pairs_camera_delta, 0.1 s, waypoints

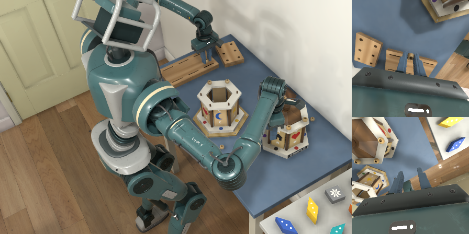R 320 49 1482, 12 66 74, 14 73 -67, 36. L 133 -250 1913, 12 66 75, -85 46 -27, 17. Base. Camera 1413, -12 -66 -74

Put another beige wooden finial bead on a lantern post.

R: position x=+0 y=+0 z=+0 rotation rx=+0.1 ry=-0.3 rz=+0.0 | L: position x=-12 y=+24 z=-69 rotation rx=+0.1 ry=+0.4 rz=+0.2 grip=-9 | base forward=+0 left=+0 turn_left=+0.0
